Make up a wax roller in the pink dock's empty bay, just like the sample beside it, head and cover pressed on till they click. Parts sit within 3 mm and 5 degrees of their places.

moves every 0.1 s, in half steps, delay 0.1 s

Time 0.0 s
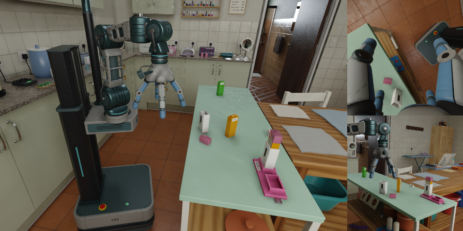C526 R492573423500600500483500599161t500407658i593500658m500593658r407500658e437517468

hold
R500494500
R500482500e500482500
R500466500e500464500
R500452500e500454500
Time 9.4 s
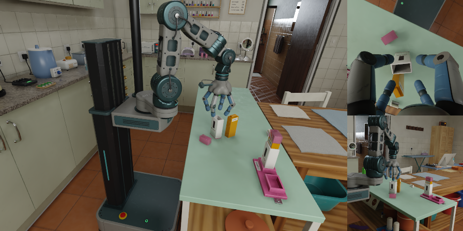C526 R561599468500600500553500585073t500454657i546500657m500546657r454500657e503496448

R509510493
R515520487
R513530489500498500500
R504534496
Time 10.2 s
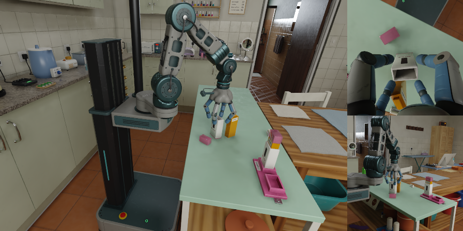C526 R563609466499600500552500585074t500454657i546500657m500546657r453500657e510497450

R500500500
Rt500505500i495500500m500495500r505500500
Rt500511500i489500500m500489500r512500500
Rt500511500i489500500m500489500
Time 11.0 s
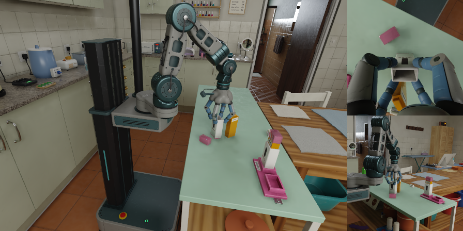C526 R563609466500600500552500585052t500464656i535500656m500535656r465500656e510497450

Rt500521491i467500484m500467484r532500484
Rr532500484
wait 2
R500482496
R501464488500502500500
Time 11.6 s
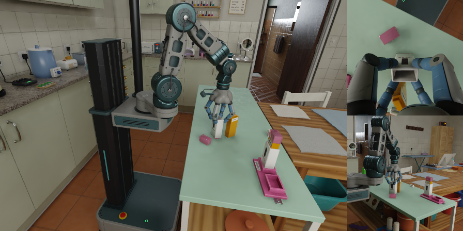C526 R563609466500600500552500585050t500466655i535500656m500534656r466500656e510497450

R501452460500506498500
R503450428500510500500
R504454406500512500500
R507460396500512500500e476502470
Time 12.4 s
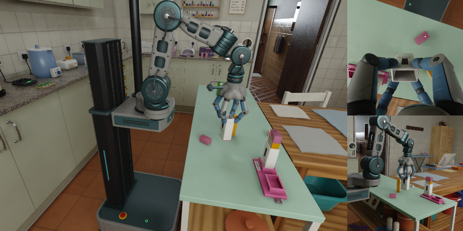C526 R565592435500600501563499578050t500466655i534500656m500534656r466500656e500497441

R521472391498512500500
R527474394498512500500
R535480396498512500500i467499483r532499484
R541484399498512500500
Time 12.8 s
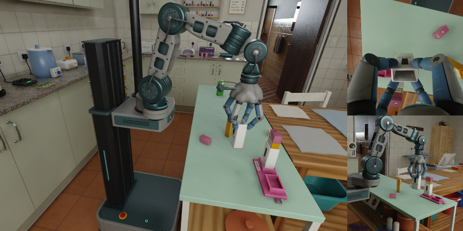C526 R571585409500600501570500571050t500466655i534500656m500534656r466500656e505499435

R551492401498512500500
R562502408498512500500
R576514421498512498500
R585526434498512498500
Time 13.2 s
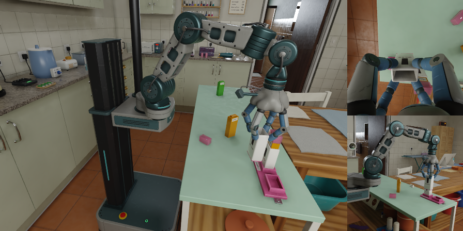C526 R582584388499600501576500565050t500466655i534500656m500534656r466500656e519505425

R579544453498512498500
R566560472498510498500
R539558489498506498500
R516546497498504498500
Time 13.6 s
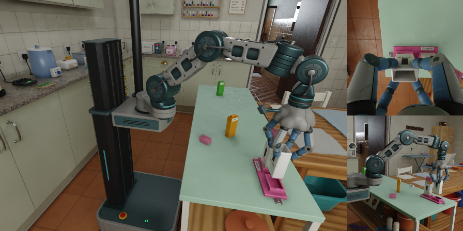C526 R597594379500600501581500559050t500466655i534500656m500534656r466500656e536518417

R504524502
hold
R502500502
Rt500520492i467499483r532499484
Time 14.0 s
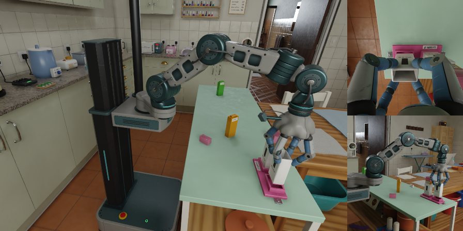C526 R598598378500600500582500558050t500466655i534500656m500534656r466500656e538520417

Ri467499483r532499484
R502510500i467499483r532499484
R502520500i467499483r532499484e502512494
R502524500i467499483r532499484e502512494
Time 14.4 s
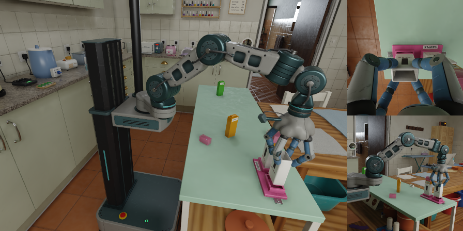C526 R598600378500600500582500558050t500466655i534500656m500534656r466500656e538520417

R500522500i467499483r532499484e502508496
R500520502i467499483r532499484e502506496
R500520502i467498483r532498484
R500512500i467498483r532498484
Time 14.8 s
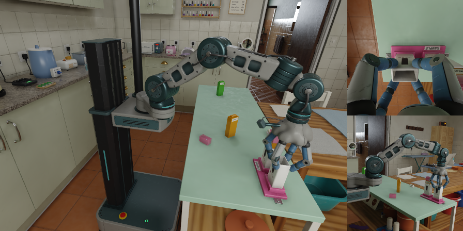C526 R598605379500600500582500558050t500466655i534500656m500534656r466500656e539523416

R500504500i467498483r532498484
Ri467498483r532498484
Ri467498483r532498484
R500502500t500515495i474499489m500475489r525499490
Rt500505498i491500497m500491497r509500497
R500500500t500499500i501500500m500501500r499500500
Rt500497500i503500500m500503500r497500500
Rt500496500i505500500m500505500r495500500
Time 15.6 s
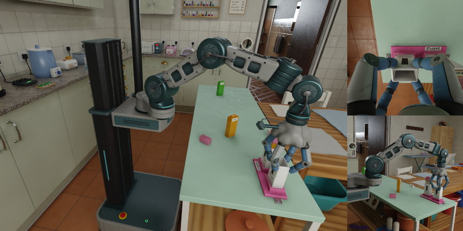C526 R598606378500600500582500558053t500464656i536500656m500536656r464500656e539523415

Rt500492501i508500501m500508501r492500501
Rt500491502i509500501m500509501r491500501
Rt500494501i506500501m500506501r494500501
R500496500t500498501i502500501
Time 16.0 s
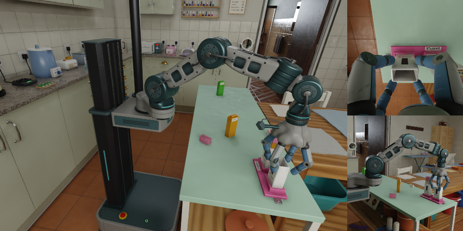C526 R598606379500600500582500558070t500455657i544500657m500544657r456500657e539523415

R500482500
R500462500500502500500
R500434504500508500500
R499414512500516502500
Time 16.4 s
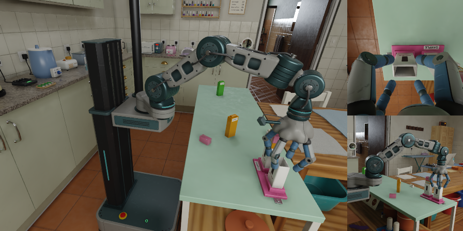C526 R598600378500600500583500556072t500454658i545500658m500545657r455500657e538522416

R496410534500522502500
R490422557500526500500
R484448585500526500500
R481476601500526502500
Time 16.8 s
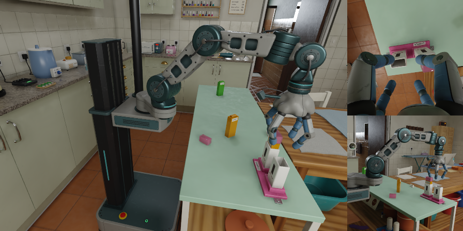C526 R597584385501600500590500544072t500455658i545500658m500545657r455500657e535514422

R481494609502526502500
R481500609502524500500
R479504609502524500500
R480506611502526502500e467478538
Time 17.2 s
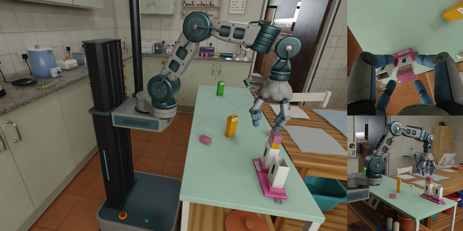C526 R592581410501600499597499524072t500455658i545500658m500545657r455500657e526504434

R480510611502526502500e472484534
R481514607502526500500
R481516607502526500500
R481518609502526502500
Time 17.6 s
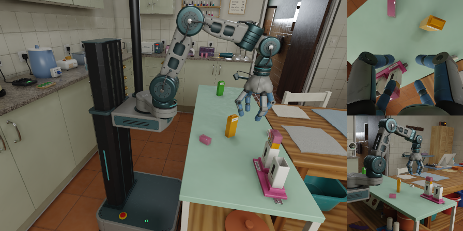C526 R588584434501600499600499504072t500455658i545500658m500545657r455500657e520500442

R481520607502526502500
R481524605502524500500
R481528599502524500500
R484532587500522500500
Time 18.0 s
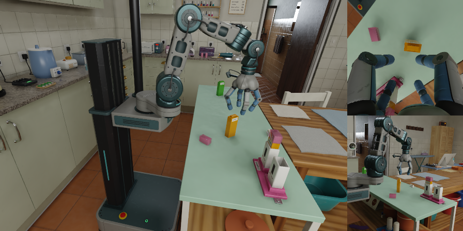C526 R584589457500600500599500485072t500455658i545500658m500545657r455500657e517498449

R490536553500514500500
R497536522502508500500
R500524502
hold
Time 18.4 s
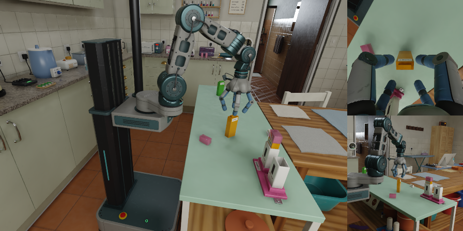C526 R582596466500600500597500475072t500455658i545500658m500545657r455500657e519498454

hold
hold
hold
R500510500
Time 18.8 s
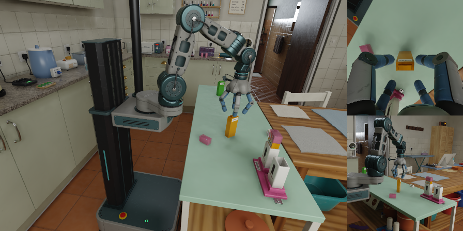C526 R582597466500600500597500475072t500455658i545500658m500545657r455500657e520498454

R498522502
R498532502
R500536500
R500534500
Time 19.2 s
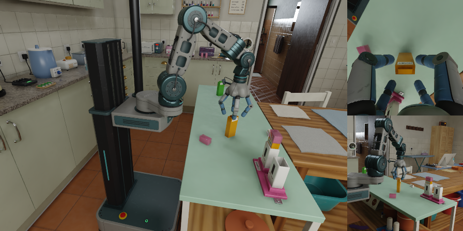C526 R582602466500600500597500475072t500455658i545500658m500545657r455500657e522499454

R500528500
R500516500
hold
hold
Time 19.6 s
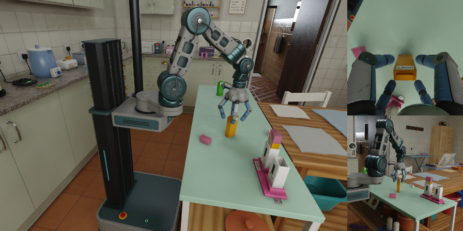C526 R582607466500600500597500475072t500455658i545500658m500545657r455500657e525500455

Rt500506500i493500500m500494500r506500500
Rt500512500i487500500m500488500r512500500
Rt500512500i487500500
Rt500513500i488500500m500488500r512500500
Rt500506500i494500500m500495500r505500500
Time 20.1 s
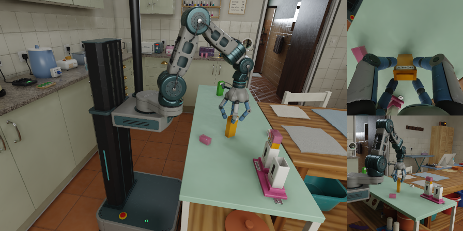C526 R582607466500600500597500475053t500465658i535500658m500536657r464500657e525500455

Rt500505500i495500500m500495500r505500500
Rt500503499i494500498m500496499r504500499
Rt500510496i485500494m500486495r514500495
Rt500515493i477500489m500478490r522500490
Rt500513494i480500490m500480491r520500491
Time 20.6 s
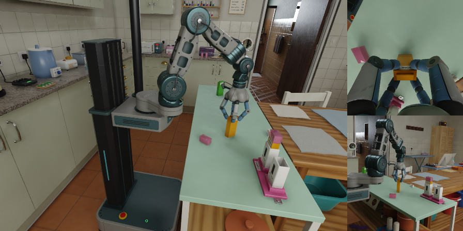C526 R582607466500600500597500475039t500472657i528500658m500530657r469500657e525500455

Rt500511496i482500492m500482492r518500492
Rt500510496
Rt500511495i481500491m500481491r519500491
R500496500500498500500i482500492m500481492r519500492
R500482498
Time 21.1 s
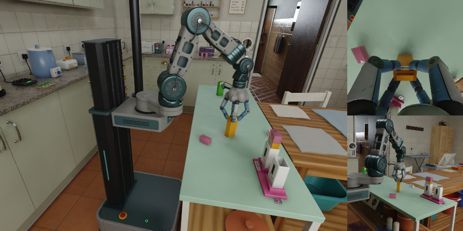C526 R582607466500600500597500476037t500473656i527500657m500529657r471500657e525500455

R499468492500496500500i481500491m500481491r519500491
R492456465500488500500t500512495i480500491m500480491r520500491
R488450437500482500500
R486450417500478500500i479500490m500479490r521500490
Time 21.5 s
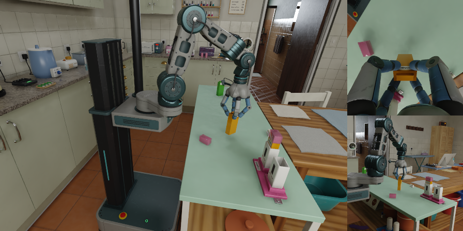C526 R581599462500600500598500482037t500473656i527500657m500529657r471500657e521498453

R486456407500476500500
R487460403500474500500
R489460401500476502500
R491460401498476502500
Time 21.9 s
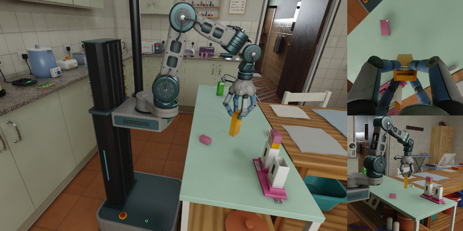C526 R578590441500600501600500500036t500473656i527500657m500529657r471500657e512497446

R495462403498476500500
R499462402498474500500e496508466
R503462400500474500500
R507464400500476500500
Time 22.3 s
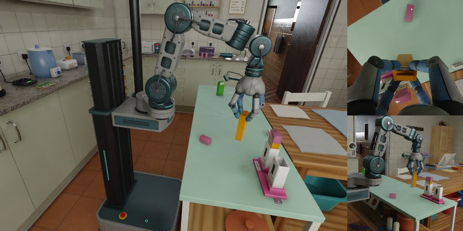C526 R577581420500600500598500519036t500473656i527500657m500529657r471500657e510498439

R515466403498476500500
R523468403498476500500
R531470404498476500500
R544476407498476500500
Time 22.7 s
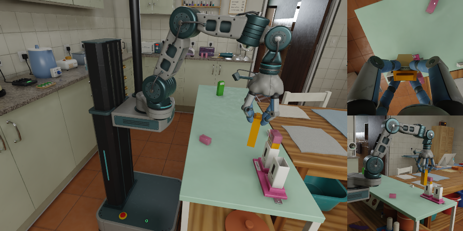C526 R581574399500600501593500537036t500473656i527500657m500529657r471500657e515502431

R556482416498476500500
R567490428500476500500
R570500443500478498500
R552516465498484498500
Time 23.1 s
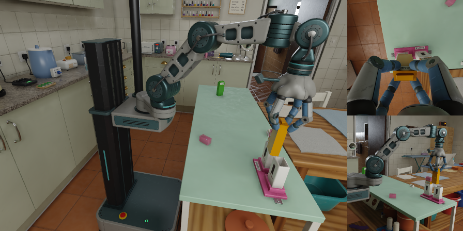C526 R593570381499600501585500553036t500473656i527500657m500529657r471500657e531512421

R527526488498492498500
R508518497
hold
hold
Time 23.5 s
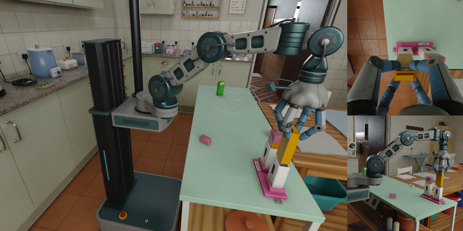C526 R598575378500600500582500557036t500473656i527500657m500529657r471500657e539519418

hold
hold
hold
R500508502
R500518504i479501490m499479490r521501490
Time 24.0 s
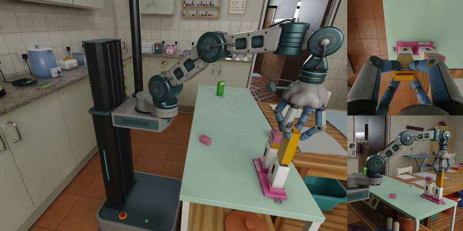C526 R598575378500600500582500557036t500473656i527500657m500529657r471500657e539518418

R498522502i479501490m499479490r521501490e492504495
R498524500i479501490m499479490r521501490e492504495
R498536500i479501490m499479490r521501490e496500500
R502550502i479501490m499479490r521501490e498500500
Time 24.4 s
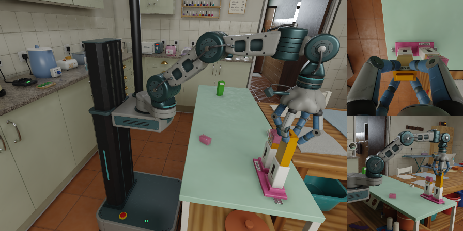C526 R598579378500600500582500557036t500473656i527500657m500529657r471500657e538519418

R502560502i479501490m499479490r521501490e500504496
R498562500i479501490m499479490r521501490
R498556498i479501490m499479490r521501490
R500546500i479501490m498479490r521501490
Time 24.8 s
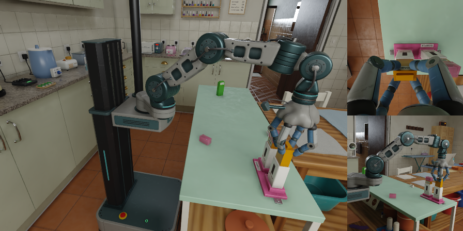C526 R598591379500600500582500557036t500473656i527500657m500529657r471500657e537520417

R500534500i479501490m498479490r521501490
R500522500i479501490m498479490r521501490
R498512500i479501490m498479490r521501490
Ri479501490m498479490r521501490
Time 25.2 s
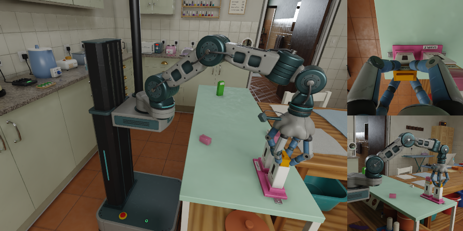C526 R598600378500600500582500557036t500473656i527500657m500529657r471500657e538521416

Ri479501490m498479490r522501490
Ri479501490m498478490r522501490
Rt500509497i484501493m499483493r517501493
Rt500503499i494500498m500494498r506500498
R500500500t500499500i501500500m500501500r499500500
Rt500497500i503500500m500503500r497500500
Rt500495500i505500500m500505500r495500500
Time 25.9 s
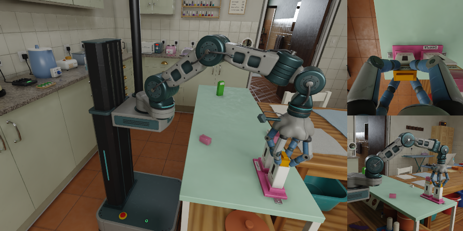C526 R598600378500600500582500557040t500472657i528500657m500530657r469500657e538521416

Rt500490500i511500500m500509500r491500500
Rt500490500i512500500m500510500r490500500
Rt500494500i507500500m500505500r496500500
R500496500i502500500m500501500
